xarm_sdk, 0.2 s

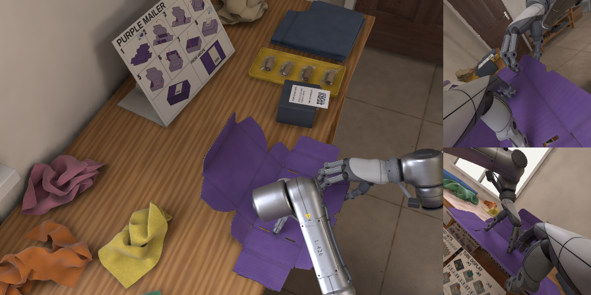R 594 -54 827, 48 15 -86, 83 24 50, 65, tips 12 7 134, 25 89 135, 6 89 135, -11 89 131. L 682 35 796, 2 -4 -100, 2 100 -3, 104, tips 9 10 133, 24 -112 135, 6 -113 135, -12 -113 132. Base. Camera 558 685 1832, 28 -58 -77, -90 -43 -1
right.set_servo_cartesian([593.6, -53.8, 827.0, 149.8, -0.6, 106.5])
right.set_gripper_position(535)
right.move_thumb(11.5, 7.4, 133.9)
right.move_index(25.0, 88.8, 135.4)
right.move_middle(6.3, 88.9, 135.2)
right.move_ring(-11.5, 89.3, 131.2)
left.set_servo_cartesian([682.2, 35.0, 795.7, -178.0, 1.0, 178.9])
left.set_gripper_position(850)
left.move_thumb(8.7, 10.1, 133.0)
left.move_index(24.5, -112.4, 134.8)
left.move_middle(6.2, -112.6, 135.1)
left.move_ring(-11.8, -113.4, 131.5)
base.move(0.0, 0.0, 0.0)

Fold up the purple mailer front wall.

right.set_servo_cartesian([618.5, -56.8, 846.1, 155.6, 0.0, 99.4])
right.set_gripper_position(408)
right.move_thumb(12.5, 15.9, 133.9)
right.move_index(24.5, 88.2, 135.6)
right.move_middle(6.3, 88.6, 135.3)
right.move_ring(-11.5, 88.8, 131.2)
left.set_servo_cartesian([681.3, 35.5, 780.7, -179.0, 0.0, 178.6])
left.set_gripper_position(849)
left.move_thumb(8.7, 7.7, 133.8)
left.move_index(24.4, -112.5, 135.1)
left.move_middle(6.5, -116.2, 135.8)
left.move_ring(-11.8, -113.5, 131.5)
base.move(0.0, -0.1, 0.0)
